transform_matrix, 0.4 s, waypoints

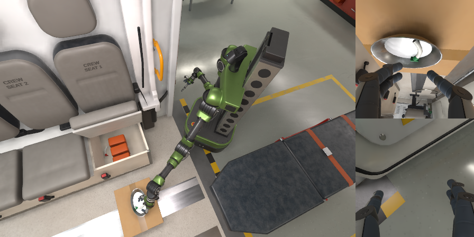R 437 -341 155, 51 14 -85, 15 -99 -8, 126, tips 0 -75 146, 12 74 147, -12 74 147. L 268 949 309, 41 31 -86, -66 75 -4, 50, tips 0 34 145, 12 -33 147, -12 -33 147. Camera 99 941 1774, 13 -46 -88, -92 -39 7
right matrix: 0.848 0.151 0.507 0.437 0.089 -0.986 0.144 -0.341 0.522 -0.077 -0.850 0.155; gripper: 0.126; thumb: 0.000 -0.075 0.146; index: 0.012 0.074 0.147; middle: -0.012 0.074 0.147
left matrix: -0.636 -0.656 0.405 0.268 -0.578 0.754 0.313 0.949 -0.511 -0.035 -0.859 0.309; gripper: 0.050; thumb: 0.000 0.034 0.145; index: 0.012 -0.033 0.147; middle: -0.012 -0.033 0.147

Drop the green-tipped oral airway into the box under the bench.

left matrix: -0.633 -0.657 0.410 0.280 -0.576 0.753 0.316 0.957 -0.517 -0.037 -0.855 0.229
